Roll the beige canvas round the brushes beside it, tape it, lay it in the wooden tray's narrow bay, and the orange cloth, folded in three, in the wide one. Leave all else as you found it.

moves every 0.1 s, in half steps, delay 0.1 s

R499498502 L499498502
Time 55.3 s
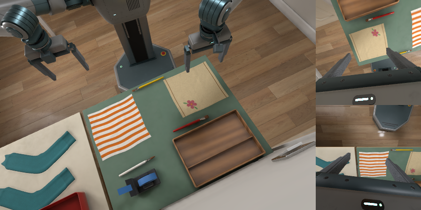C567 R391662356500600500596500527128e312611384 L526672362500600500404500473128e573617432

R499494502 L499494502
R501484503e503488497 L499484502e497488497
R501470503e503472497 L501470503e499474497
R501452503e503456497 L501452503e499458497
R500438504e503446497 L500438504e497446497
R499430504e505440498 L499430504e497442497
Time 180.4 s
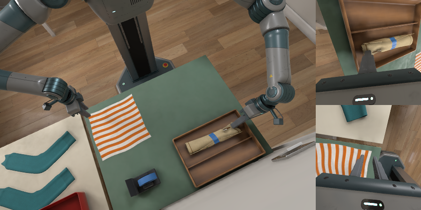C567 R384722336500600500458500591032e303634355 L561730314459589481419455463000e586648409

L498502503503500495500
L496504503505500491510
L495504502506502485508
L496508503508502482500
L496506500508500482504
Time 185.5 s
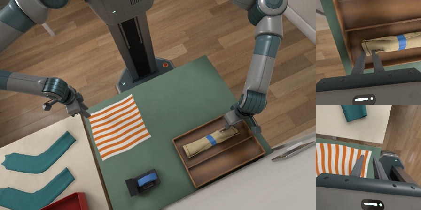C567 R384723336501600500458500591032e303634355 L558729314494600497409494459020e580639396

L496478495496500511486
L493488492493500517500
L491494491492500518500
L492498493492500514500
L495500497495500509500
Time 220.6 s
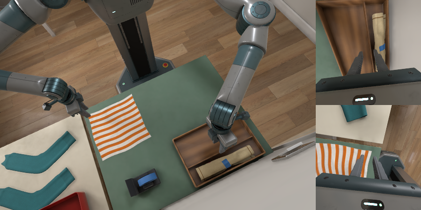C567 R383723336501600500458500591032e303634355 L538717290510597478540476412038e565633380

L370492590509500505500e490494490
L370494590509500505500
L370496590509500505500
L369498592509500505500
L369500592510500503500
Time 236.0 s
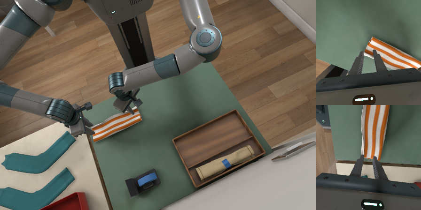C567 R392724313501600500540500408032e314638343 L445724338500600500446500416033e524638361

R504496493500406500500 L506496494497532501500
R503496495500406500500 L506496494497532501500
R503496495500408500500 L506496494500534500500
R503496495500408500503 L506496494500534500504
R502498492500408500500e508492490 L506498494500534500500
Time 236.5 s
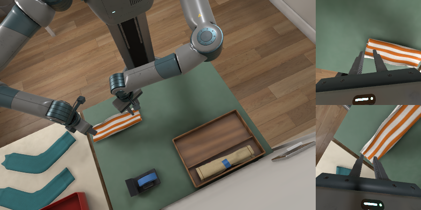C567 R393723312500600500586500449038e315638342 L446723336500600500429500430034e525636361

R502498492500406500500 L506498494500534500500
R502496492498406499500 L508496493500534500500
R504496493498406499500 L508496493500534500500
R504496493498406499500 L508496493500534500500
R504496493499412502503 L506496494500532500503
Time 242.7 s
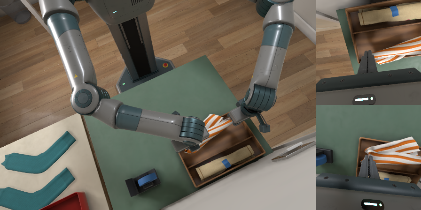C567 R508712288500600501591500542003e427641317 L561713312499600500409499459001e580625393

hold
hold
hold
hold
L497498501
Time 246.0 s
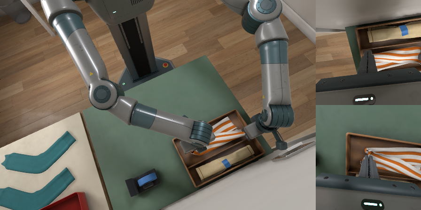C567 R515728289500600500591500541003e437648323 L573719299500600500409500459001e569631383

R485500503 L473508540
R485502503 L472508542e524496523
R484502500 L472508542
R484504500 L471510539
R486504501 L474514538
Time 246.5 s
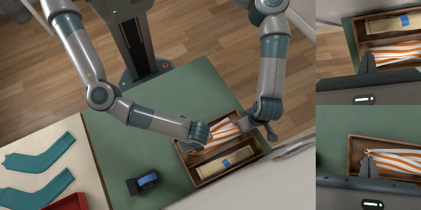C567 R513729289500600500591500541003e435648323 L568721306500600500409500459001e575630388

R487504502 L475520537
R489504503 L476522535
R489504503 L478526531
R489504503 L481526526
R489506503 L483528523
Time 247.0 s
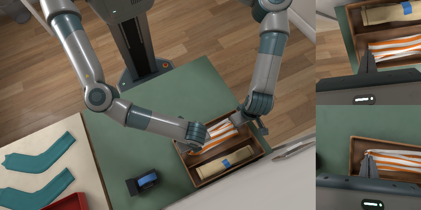C567 R511730290500600500591500541003e433649322 L564725313500600500409500459001e579630393

R489506503 L486528517
R489506503 L490526513
R491506504500500500517 L493520508500500500519
L496512507
R494502503
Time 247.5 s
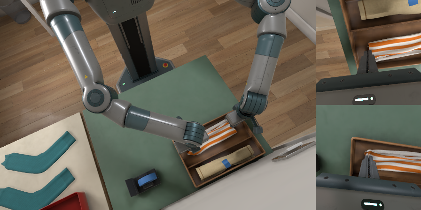C567 R510731290500600500591500541016e431650321 L562731315500600500409500459017e580633394

hold
hold
L497498501
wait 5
R496498503 L496496500
hold
hold
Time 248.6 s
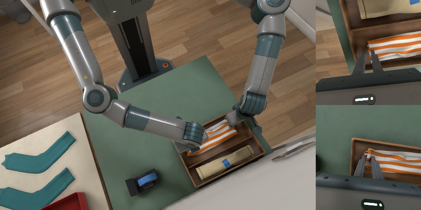C567 R509732290500600500591500541020e431650321 L562731315500600500409500459020e580634394

hold
hold
R489498499 L503498504
R481496494 L506498506
R471496491 L510498508
R469490490 L510492508
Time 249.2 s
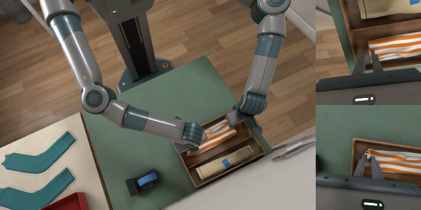C567 R508731289500600500591500541020e430650321 L562731316500600500409500459020e580634394

R475462491e482492488 L506462506
R484428496 L503430506
R490402501 L501402507
R487388507499500502504 L502390513501500498504
R476388514 L505388524
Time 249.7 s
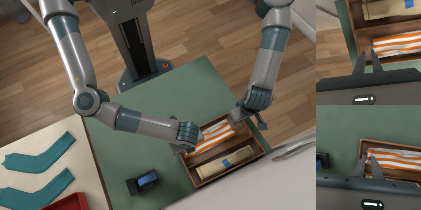C567 R504722288500600500591500541020e424647318 L564722317500600500409500459020e582630396

R462392520500500500510 L509392537500500500509e529438530
R441400529 L516398557
R424404538500500500509e419470473 L521402578500500500508
R408410547 L525408594
R401412550502500501508 L530410603502500501509
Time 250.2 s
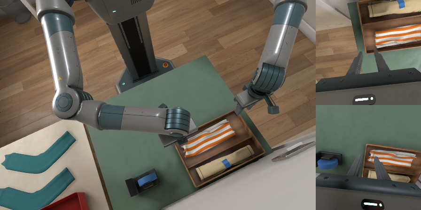C567 R496702293501600499591500541042e414638312 L567702325500600499409500459041e590618405

R396412552 L530412606
R398418551 L530418603
R423440540 L521440578
R452466524 L512462548
hold
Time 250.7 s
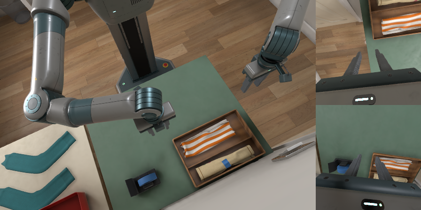C567 R478687301501600499591500541050e395633309 L572687344500600499409500459050e599610423

hold
R497498501 L499498502
hold
hold
hold
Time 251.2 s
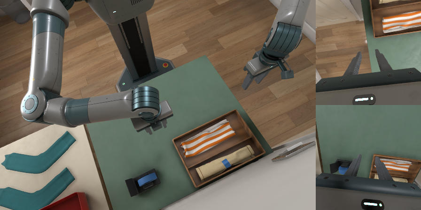C567 R477686302500600500591500541050e393633309 L573686345500600500409500459050e600609425

hold
hold
hold
hold
hold
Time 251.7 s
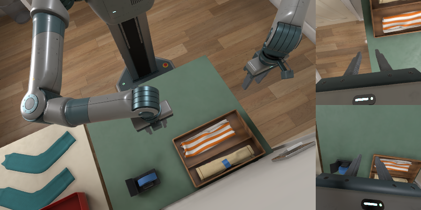C567 R477686302500600500591500541050e393633309 L573686345500600500409500459050e600609425

hold
hold
hold
hold
hold
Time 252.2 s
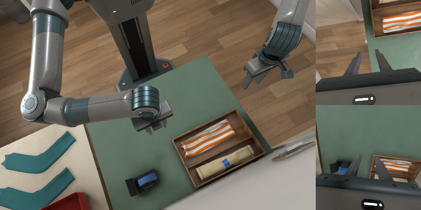C567 R477686302500600500591500541050e393633309 L573686345500600500409500459050e600609425

done
